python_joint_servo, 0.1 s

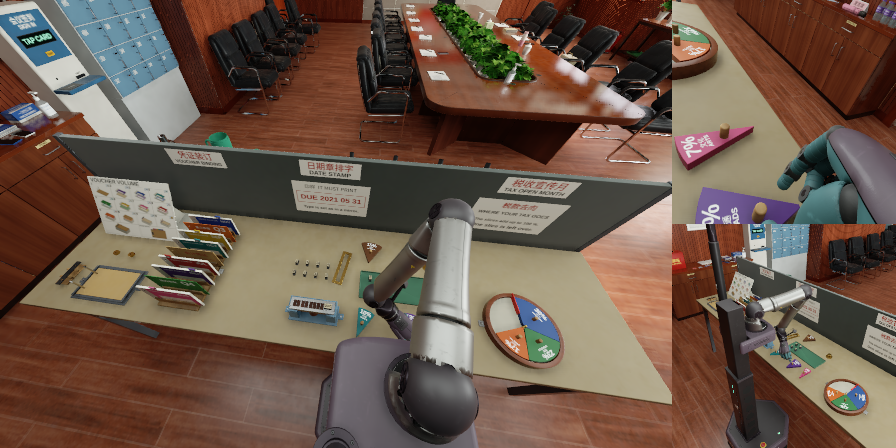R joints 10 81 23 117 95 -67 55, 279 -80 863, 18 -34 -92, -72 -69 11, 17, tips 15 24 124, 15 69 126, 6 43 74, -10 40 66, -21 39 60. Torso joints 876. Base. Head 8 51. Camera 18 164 1756, 62 9 -78, 14 -99 0
arm.servo_j([0.183, 1.422, 0.400, 2.039, 1.665, -1.174, 0.958])
arm.gripper.move(0.017)
arm.move_thumb(0.015, 0.024, 0.124)
arm.move_index(0.015, 0.069, 0.126)
arm.move_middle(0.006, 0.043, 0.074)
arm.move_ring(-0.010, 0.040, 0.066)
arm.move_little(-0.021, 0.039, 0.060)
torso.move(0.876)
base.move(0.000, 0.000, 0.000)
head.move(0.139, 0.890)

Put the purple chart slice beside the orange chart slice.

arm.servo_j([0.187, 1.480, 0.362, 1.977, 1.625, -1.147, 0.940])
arm.gripper.move(0.011)
arm.move_thumb(0.015, 0.028, 0.124)
arm.move_index(0.015, 0.063, 0.126)
arm.move_middle(0.006, 0.044, 0.074)
head.move(0.137, 0.890)
